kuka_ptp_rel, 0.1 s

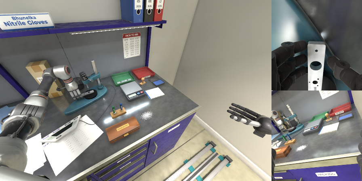R joints 9 31 26 81 -72 86 -144, 544 -421 196, 54 84 -7, 77 -52 -37, 126, tips 0 -75 145, 23 74 147, 0 74 147, -23 74 147. L joints 50 45 -12 46 -139 98 19, 627 595 53, 5 -5 -100, 75 66 1, 30, tips 0 25 145, 23 -23 147, 0 -23 147, -23 -23 146. Torso joints 785. Base. Camera 133 16 624, 74 15 -65, 19 -98 0

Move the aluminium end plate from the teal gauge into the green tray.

R: PTP_REL {A1 0.02, A2 0.01, A3 -0.01, A4 -0.05, A5 0.00, A6 0.01, A7 -0.02}
L: GRIP(21.0)
L: SET_thumb({thumb_x 0.0, thumb_y -1.8, thumb_z 0.0})
L: SET_index({index_x 0.0, index_y 1.7, index_z 0.0})
L: SET_middle({middle_x 0.0, middle_y 1.9, middle_z 0.0})
L: SET_ring({ring_x 0.0, ring_y 1.9, ring_z 0.0})
